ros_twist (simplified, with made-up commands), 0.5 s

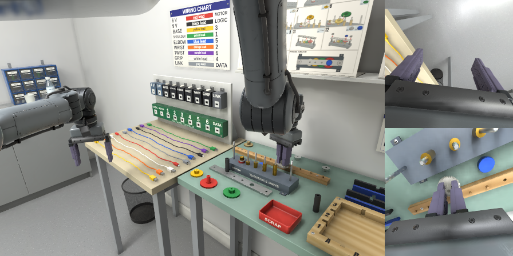R 399 -539 838, 0 -1 -100, 94 34 0, 12. L 481 108 896, 0 0 -100, 0 100 0, 94. Base. Camera -295 -109 1261, 93 -15 -35, -18 -98 -5

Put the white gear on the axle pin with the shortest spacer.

right_twist: {linear: {x: 0.052, y: 0.111, z: 0.108}, angular: {x: 0.00, y: -0.01, z: -1.01}}
right_gripper: {position: 0.000}
left_twist: {linear: {x: 0.000, y: 0.000, z: 0.000}, angular: {x: 0.00, y: 0.00, z: 0.00}}
left_gripper: {position: 0.094}
cmd_vel: {linear: {x: 0.000, y: 0.000}, angular: {z: 0.000}}
